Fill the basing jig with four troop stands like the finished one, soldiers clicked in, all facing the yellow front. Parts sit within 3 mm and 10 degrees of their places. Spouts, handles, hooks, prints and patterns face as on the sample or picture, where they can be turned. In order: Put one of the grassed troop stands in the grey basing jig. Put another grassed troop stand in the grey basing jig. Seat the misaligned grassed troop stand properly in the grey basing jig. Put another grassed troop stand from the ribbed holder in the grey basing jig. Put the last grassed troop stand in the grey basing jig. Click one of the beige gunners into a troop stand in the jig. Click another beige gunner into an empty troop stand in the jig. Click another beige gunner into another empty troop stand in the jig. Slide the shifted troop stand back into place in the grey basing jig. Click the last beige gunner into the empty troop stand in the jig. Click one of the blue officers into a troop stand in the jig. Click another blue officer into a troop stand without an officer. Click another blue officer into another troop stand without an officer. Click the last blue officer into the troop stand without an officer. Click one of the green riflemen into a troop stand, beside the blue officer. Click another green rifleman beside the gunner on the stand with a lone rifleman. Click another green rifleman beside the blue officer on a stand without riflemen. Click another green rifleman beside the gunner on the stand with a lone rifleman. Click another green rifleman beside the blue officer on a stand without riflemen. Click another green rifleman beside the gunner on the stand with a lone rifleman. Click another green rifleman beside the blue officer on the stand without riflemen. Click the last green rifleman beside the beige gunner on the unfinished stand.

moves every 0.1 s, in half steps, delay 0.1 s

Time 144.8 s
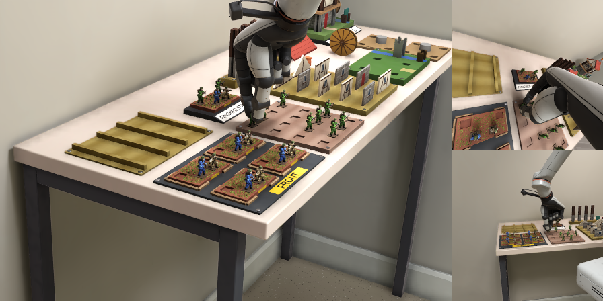C524 R516616566501600497462503593000t521553677i523581678m509562599r486557588l470556580e613487540

R501498503r500501497l500501498
hold
hold
hold
R502482501
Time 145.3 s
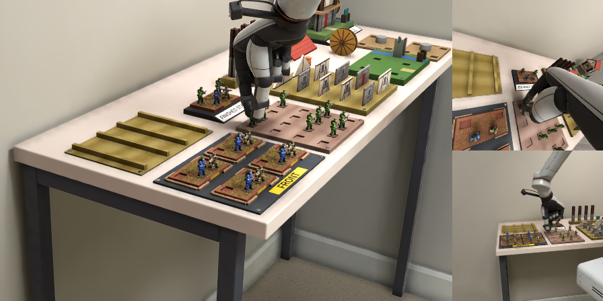C524 R516616566501600497462503593000t521553677i523581678m509562598r486558586l470557578e613487540

R500464500
R499448493
R495444482
R483458461
R471480438
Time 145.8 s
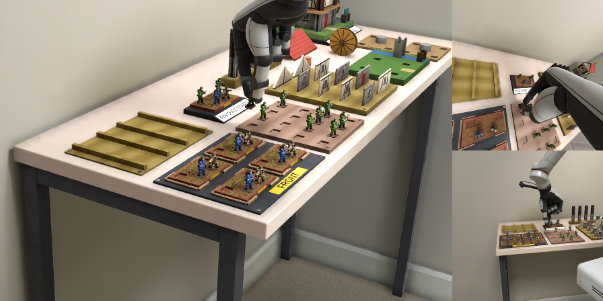C524 R512604560501600497462503593000t521553677i523581678m509562598r486558586l470557578e617484539

R462494419
R457500412500502500500
R457500407
R458500408498502499500
R458498410
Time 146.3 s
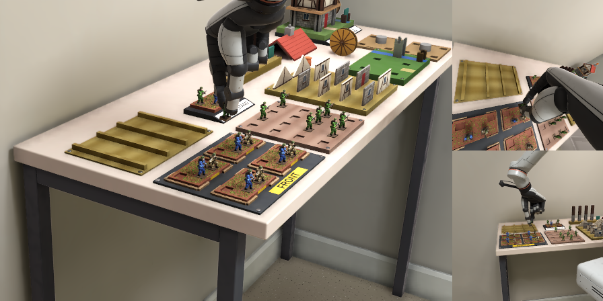C524 R501604538501600497464503593000t521553677i523581678m509562598r486558586l470557578e607491530

R456498409
R457498412499502502500
R459498413
R467500428
R474500446
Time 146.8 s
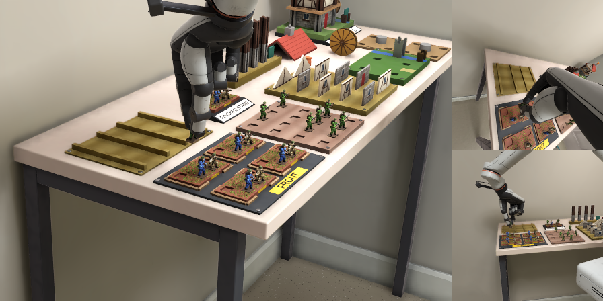C524 R490604513501600498466503594000t521553677i523581678m509562598r486558586l470557578e596503519

R487498472497500501500
R496498489
hold
hold
hold
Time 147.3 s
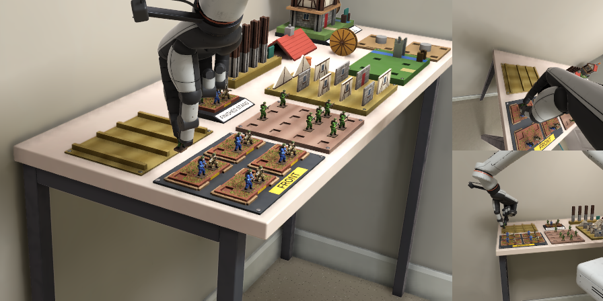C524 R487604509501600497466503594000t521553677i523581678m509562598r486558586l470557578e594505517

hold
hold
R502498501
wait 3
R503514503496500498500
R503530503493500497500
R503536503
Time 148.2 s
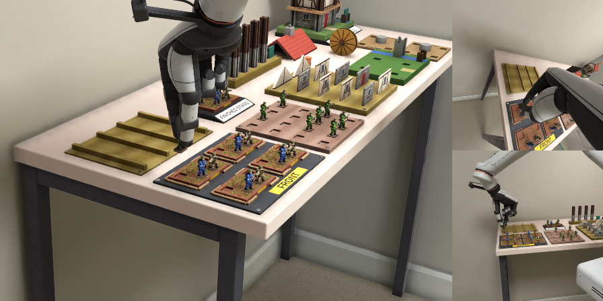C524 R488608509503600494466506594000t521553677i523581678m509562598r486558586l470557578e593506517

R502530501
R503522499
R502514501
R502510501
R504506502
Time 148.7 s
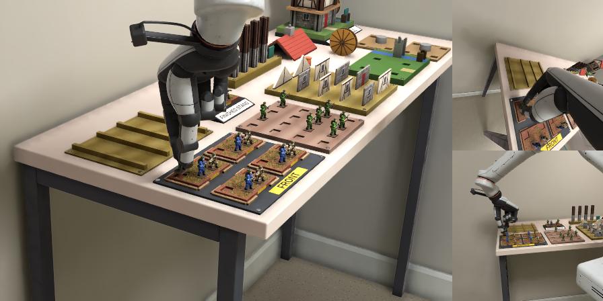C524 R487614509503600494466507594000t521553677i523581678m509562598r486558586l470557578e592508517

R504502502
R502498501
hold
hold
Rt501503499i500497499m500500499
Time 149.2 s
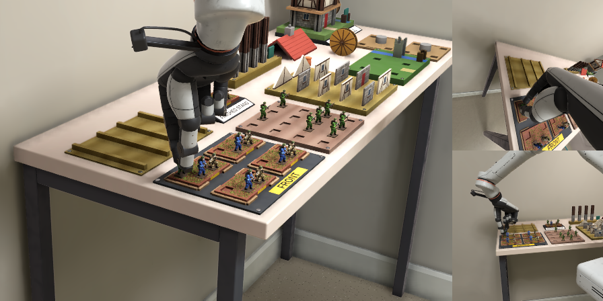C524 R488615509503600494466507594000t521553677i523581678m509562598r486558586l470557578e592508517

Rt500501500i500499500
Rt500499500i500501500m500500501
Rt500499500i500501500m500500501
Rt500498500i500502500
Rt500498500i500503500
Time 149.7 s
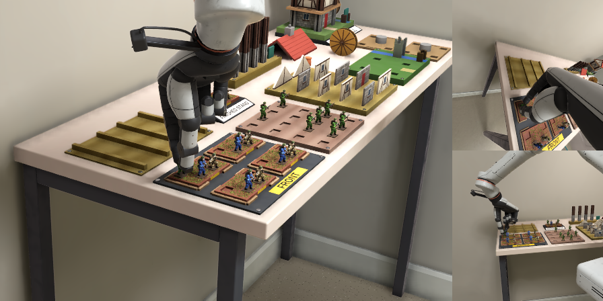C524 R488615509503600494466507594000t521551677i523582678m509562599r486558586l470557578e592508517

Rt500497500i500504500
Rt500497500i499502500m500499502r500500503l500499502
Ri499501500m500500503
Rm500499505r500499506l500500502
Rm500500503r499500503l500500502
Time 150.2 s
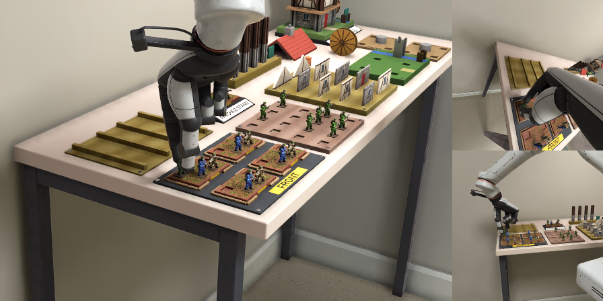C524 R488615509503600494466507594005t521548677i522585678m509562602r486557590l469556580e592508517

R502488501507496503500m500500503r499500503l500500502
R501478498513494506500t500504500i500497500m500500502r500500502l501499504
R501482498509496504500t500506500i500495500m500500502r500500502
R501494503t500506500
Rt500506500i501495500
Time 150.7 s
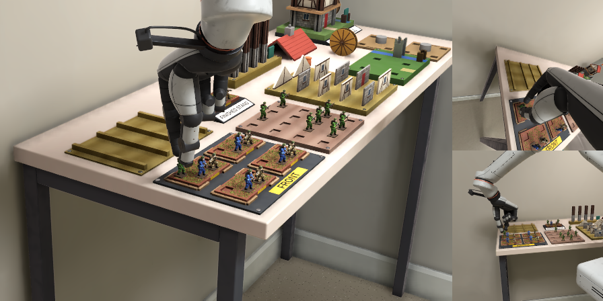C524 R487612509500600500463500593000t521552677i523581678m509562605r486557594l470555584e593508516

R501500503t500505500i501495500
R502500501t500505500i501495500
R502502501t500503499i500497499m500500499r500500499
R504508502t500504498i500496498m500500496r500500496l500501497
R505512503t501504498m500499495l501500496
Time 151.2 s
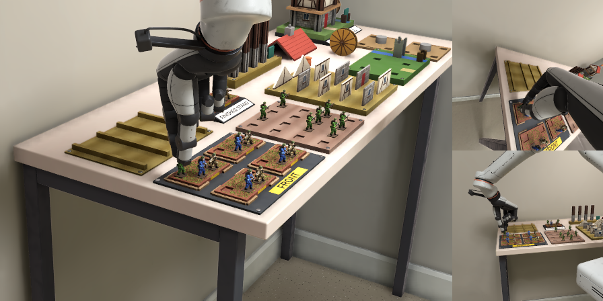C524 R487612509500600500463500593000t521555677i523578678m509562604r486557593l470555584e593508515

R505510503i501497499m500500495r500500496l501501496
Rm500500496r500501496l500501497
hold
hold
R504502502t500504499i500498499
R504496502t500501500i500499500
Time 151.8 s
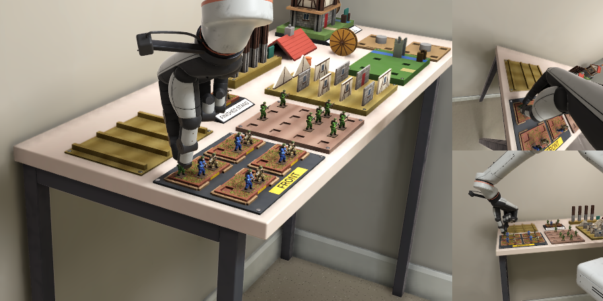C524 R487613509500600500463500593000t521554677i523578678m509562598r486558587l469557579e593508515

R505482504t500499500i500501500r500500501
R506468511t500499500i500501500
R514466531t500498500i500502500m500500501
R527474552t500494500i499506500m500500503r500499503l500500502
R539486573m500500503r500500503l501499503
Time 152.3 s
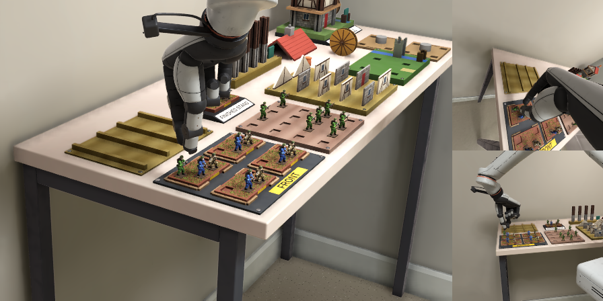C524 R491607517500600500463500593000t521550677i523582678m509562600r486557590l469557580e597502519

R546492587498500499500m500500503r500500503l501499504
R548496597498500499500m500500503r500500503l501499503
R548496597m500500503
R550498598500500500500m500500503r500500502l500500501
R549498595498500499500l500500501
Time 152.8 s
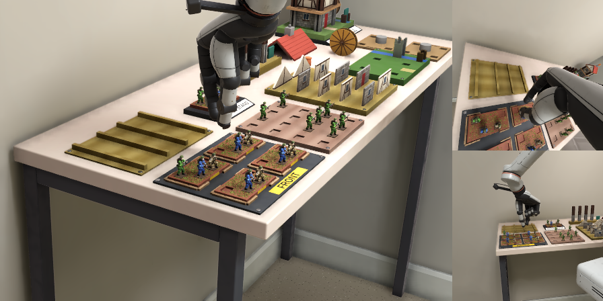C524 R504607543500600498462502592004t521548677i522585678m509562605r486557593l470555584e608490531

R549498595
R549498595
R551498596
R548498592501500498500
R540500576
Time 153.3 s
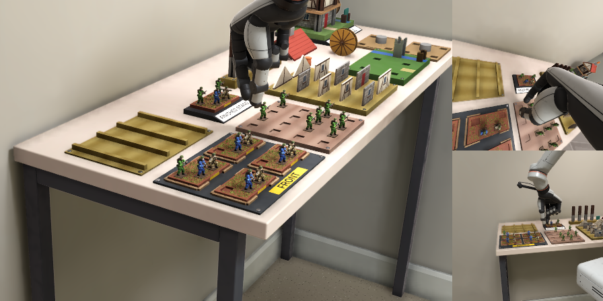C524 R516607567501600497462503592004t521548677i522585678m509562605r486557594l470555585e619484541

R532504561500502500500
R519506535
R507502514
R503500503
R502500501
